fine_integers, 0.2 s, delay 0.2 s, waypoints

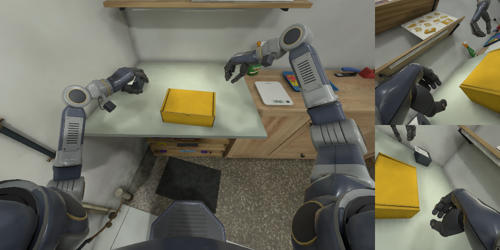R 623 -178 163, 10 14 -98, 59 79 17, 9, tips 15 35 124, 21 59 125, 4 59 125, -12 60 121, -28 62 109. L 580 204 153, 54 -39 -75, -58 48 -67, 33, tips 15 -23 124, 21 -71 125, 4 -71 125, -13 -72 122, -27 -74 109. Base. Camera 108 1 507, 60 1 -80, 2 -100 0
62279,-17760,16253,9638,29220,2566,925,1534,3465,12426,2098,5856,12523,370,5923,12501,-1240,6002,12118,-2806,6170,10942,57958,20360,15341,-11506,23916,-8908,3344,1516,-2262,12407,2093,-7102,12500,387,-7109,12519,-1253,-7207,12201,-2737,-7359,10934,0,0,0

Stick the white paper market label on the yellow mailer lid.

62256,-17737,16286,9671,29207,2537,1068,1518,3366,12450,2116,5913,12535,372,5878,12479,-1240,5982,12111,-2796,6227,10940,60758,29424,12341,-12927,18908,-10322,3336,1523,-2209,12419,2090,-7120,12503,388,-7028,12527,-1254,-7225,12197,-2739,-7333,10936,-37,-30,6
